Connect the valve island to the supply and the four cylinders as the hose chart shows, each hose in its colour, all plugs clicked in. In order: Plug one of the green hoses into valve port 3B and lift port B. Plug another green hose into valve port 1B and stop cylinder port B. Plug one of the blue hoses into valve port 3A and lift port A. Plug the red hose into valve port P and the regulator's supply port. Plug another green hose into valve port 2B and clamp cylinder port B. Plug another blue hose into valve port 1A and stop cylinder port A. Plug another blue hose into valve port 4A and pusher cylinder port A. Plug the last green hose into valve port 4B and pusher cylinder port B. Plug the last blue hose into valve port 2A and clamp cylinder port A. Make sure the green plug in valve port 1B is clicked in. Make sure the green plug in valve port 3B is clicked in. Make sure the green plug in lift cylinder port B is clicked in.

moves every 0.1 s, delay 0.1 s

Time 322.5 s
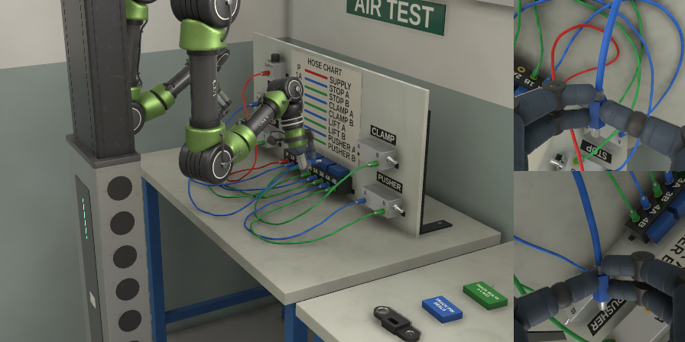C521 R538688753531583545502452588003t500491627i512510631m488512632e471659678 L471678828528595516417516553003t500509626i512489631m488487631e404657766

R525486505494480500500 L550513471497518500500
R523488504493481501500 L551517473497518500500
R521490504493481501500 L551521475497518499500
R518493504492482502500 L551525479496517500500
R515496504492482503500 L551529483495517502500
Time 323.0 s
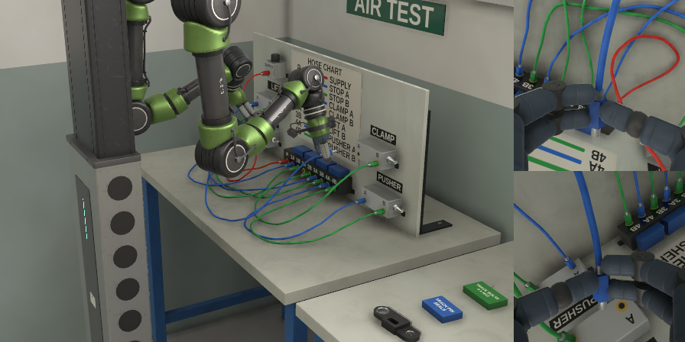C521 R548683755517588544476461589003t500491627i512510631m488512632e480658687 L493686817530595504434518573003t500509626i512489631m488487631e411659773

R512499505491482504500 L551533488494516504500
R509502505491483505500 L549537493493516506500
R507505506491484506500 L547541499492515507500
R507508507492485507500 L544545506492514508500
R509509509492487508500 L539547514493512508500
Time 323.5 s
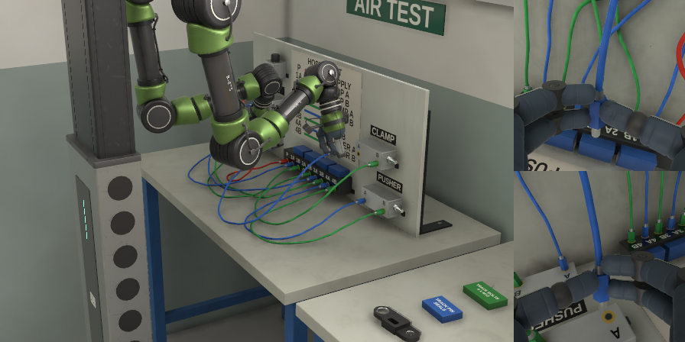C521 R552685757499594533457469585003t500491627i512510631m488512632e488656695 L514703814520597488450521584003t500509626i512489631m488487631e430658779

R512509510493489508500 L533548521494510508500
R514508511494493507500 L525546527496506505500
R516506510495496505500 L517541530498502503500
R515504509 L509532527
R512502506 L504523522500500500500
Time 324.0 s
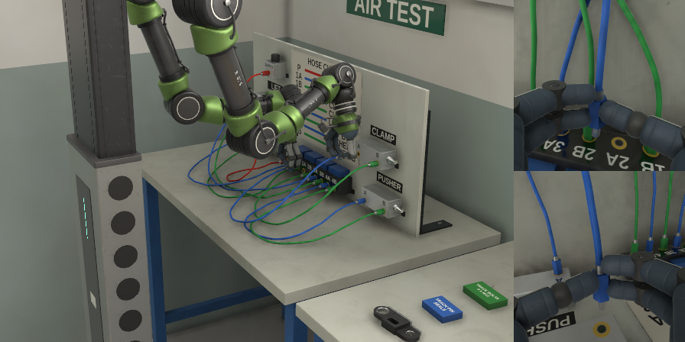C521 R559689762487596524451472583003t500491627i512510631m488512632e497652704 L525722825510597480456522587003t500509626i512489631m488487631e447654787

R508501504 L501514515
R505499502 L499507509
L499503504
hold
hold
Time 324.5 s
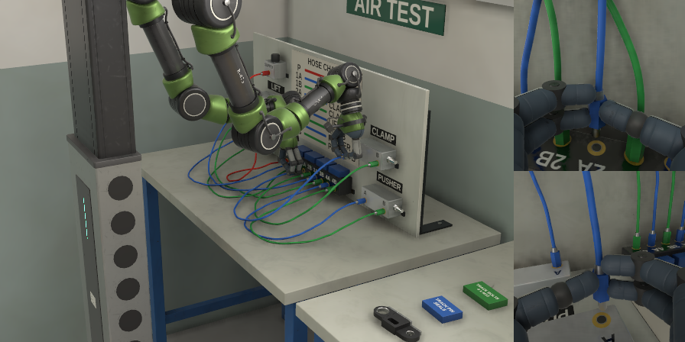C521 R561689763487596524451473583003t500491627i512510631m488512632e499651706 L525726829511597480457523587003t500509626i512489631m488487631e449653789

hold
hold
hold
L499499500
R498499500 L498499500
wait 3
R503500500501500499500 L503499502500500501500
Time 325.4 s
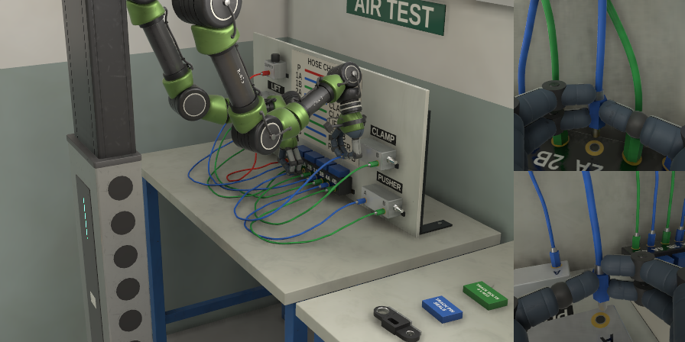C521 R561689763487596524451473583003t500491627i512510631m488512632e499651706 L525726829511597480457522587003t500509626i512489631m488487631e449653789

R506500500501500498500 L507499504
R507500501501500498500 L509499504499501501500
R506499501 L507499503
R505499502 L505499502
R504499502 L504499502
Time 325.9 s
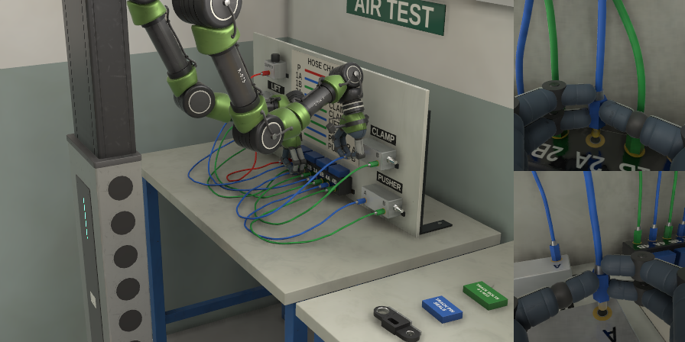C521 R564689764489596525450473582003t500491627i512510631m488512632e500650706 L528726831509597479457523587003t500509626i512489631m488487631e453651791

R504499502 L504499502
R504499502 L504499502
R505499502 L505499503
R506499503 L506499503
R508498504 L509498505
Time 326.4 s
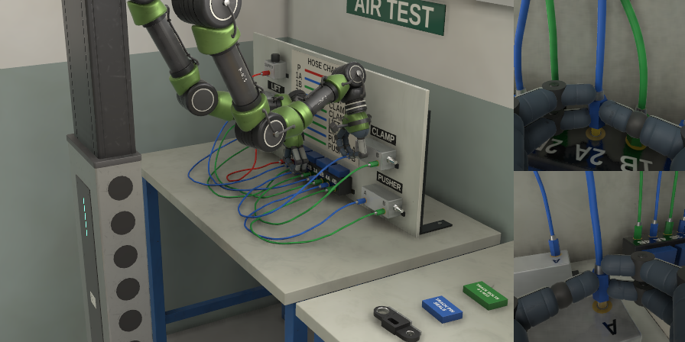C521 R565689765488596525450473582003t500491627i512510631m488512632e502649707 L530726832509597479457523587003t500509626i512489631m488487631e455650792

R510498505 L511498506
R512498506 L512498507
R512498506 L512498506
R512498507 L512497506
R512498507 L513497506
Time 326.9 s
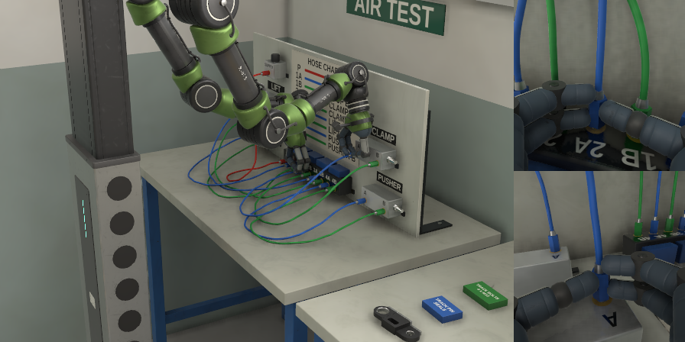C521 R567689766488596525450473582003t500491627i512510631m488512632e504648709 L531726833508597479457523587003t500508626i512489631m488487632e459648794

L512498506
R507498504 L509498505
R503498502 L504498502
R500499500501500499500 L500498500
R498499499 L498499499
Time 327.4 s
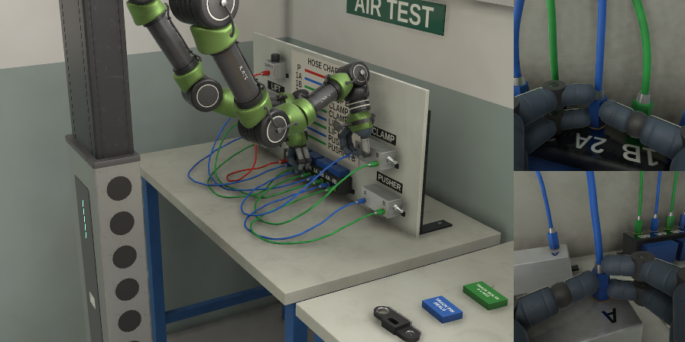C521 R568689766489596525450473582003t500491627i512510631m488512632e504648709 L532726833509597479457522587004t500509626i512489631m488487632e459648794

R497500498 L497499498
R497500498
L497499498500500500500
hold
hold
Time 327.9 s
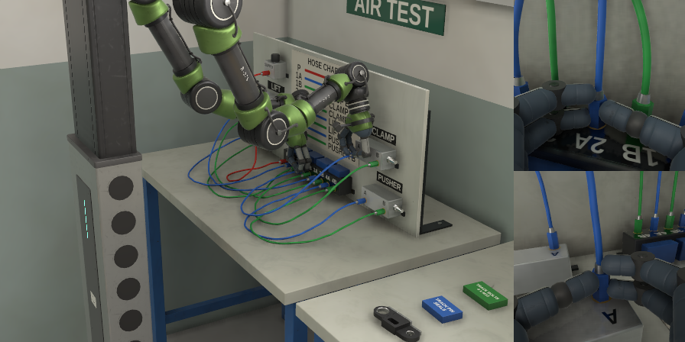C521 R568689766489596525450473582003t500491627i512510631m488512632e503649708 L532726833509598480457522587004t500509626i512489631m488487632e457649793

hold
Rt500509494i500491493m500489493 L498499499t500491495i500510494m500511493
R498499499t500497500i500501497m500499497 Lt500503500i500500498m500501497
Rt500489503i500509499m500507499 Lt500511503i500493500m500495499
Rt500487503i500510500m500508499 Lt500512504i500492500m500494499
R499500499t500488503m500508499 Lt500513504i500492501m500493500
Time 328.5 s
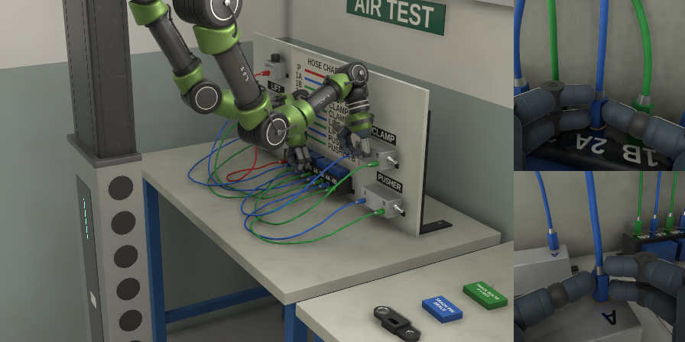C521 R567689766489596525450472582016t500483628i512516630m488517630e503649708 L532726833509597480457522588013t500514627i512484630m488484630e457649793

Rt500495501m500504500 Lt500511503i500496500m500496500
Rt500499500i500501500m500501500 Lt500510503m500499500
Rt500501500 Lt500509503
Lt500509503
R498498500 L497501502
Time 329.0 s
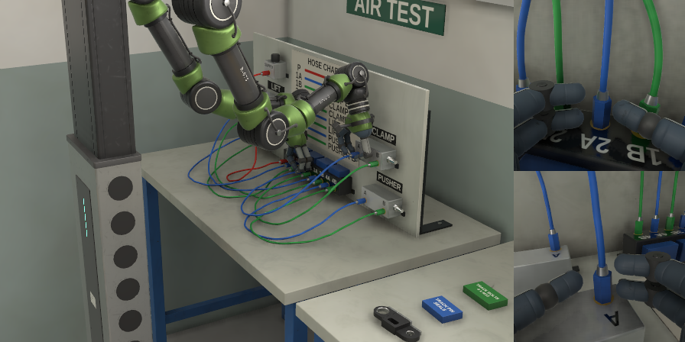C521 R567689766489596525450472582024t500479629i512520630m488520630e503649708 L532726832509598480457522588022t500519628i512481631m488481630e457649793

R497496499 L497500502t500508504
R496492497 L496497503t500508504
R492484492502501498500 L495491503
R487478487504501496500 L494486504
R483478485507503495500 L493485505500499499500
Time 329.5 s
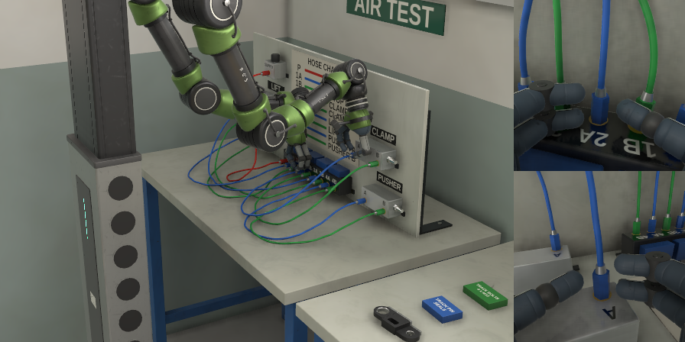C521 R565685764491596528450472582024t500479629i512520630m488520630e501650706 L531723833509598480457522588027t500525631i512481631m488481630e456650793

R481482485508504495500 L492487506t500502501
R481485486509505495500 L493489507t500496499
R481487486510506495500 L493490508500499499500t500494498
R477488485512508495500 L492493512t500494498
R471488483513511495500 L489497516
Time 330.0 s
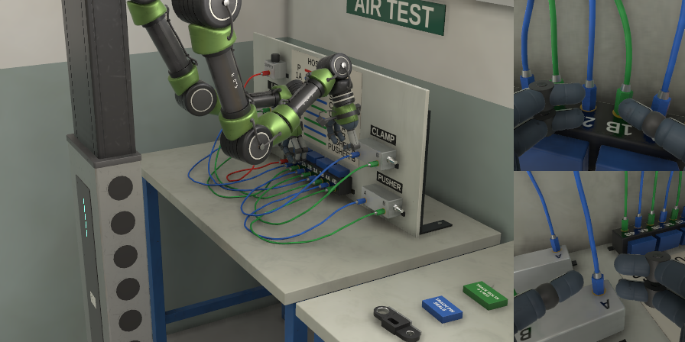C521 R557678758501591541454464581024t500479629i512520630m488520630e490656696 L528719837511597480456522587024t500522630i512481631m488481630e453651793

R466488482514513497500 L491503515t500498499
R465489482513513498500 L494509510
R465490483513513499500 L498512504
R465492483512513500500 L501513500
R464492482511513501500 L501509499
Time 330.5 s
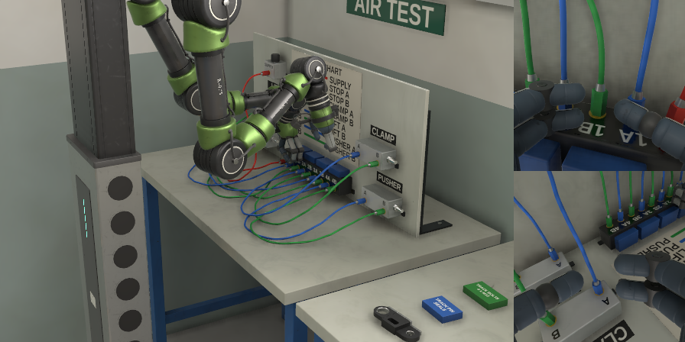C521 R542673750515580558471448580024t500479629i512520630m488520630e474659681 L526723841511597480456523587023t500520629i512481631m488481630e453651795

R463492481509512501500
R466493483507510501500
R470494485505507500500
R479496489503504500500
R486497493
